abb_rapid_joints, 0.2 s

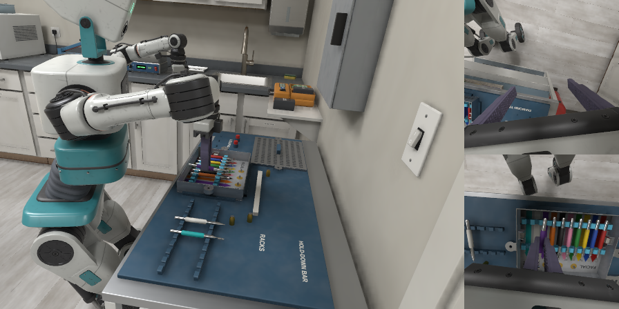R joints 110 33 -103 114 -75 82 -77, 387 -109 86, 0 0 -100, 43 90 0, 11. L joints 148 84 -126 119 105 -107 35, 330 400 160, 0 0 -100, 0 100 0, 128. Torso joints 310. Base. Camera 246 -973 533, 23 88 -42, 97 -22 7
T_ROB_R: MoveAbsJ [110.2,33.5,-103.1,114.1,-75.1,81.7,-77.1], vmax, fine, tool0;
T_ROB_R: g_MoveTo 10.9;
T_ROB_L: MoveAbsJ [148.0,84.4,-125.9,118.8,105.4,-106.8,35.0], vmax, fine, tool0;
T_ROB_L: g_MoveTo 128.0;
Set_torso [309.6];
Set_base [0.0,0.0,0.0];

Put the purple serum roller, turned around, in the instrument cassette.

T_ROB_R: MoveAbsJ [108.8,31.8,-103.3,113.0,-76.3,81.1,-80.6], vmax, fine, tool0;
T_ROB_R: g_MoveTo 0.0;
T_ROB_L: MoveAbsJ [148.1,84.5,-125.8,118.8,105.4,-106.8,34.9], vmax, fine, tool0;
Set_base [-0.1,0.0,0.0];
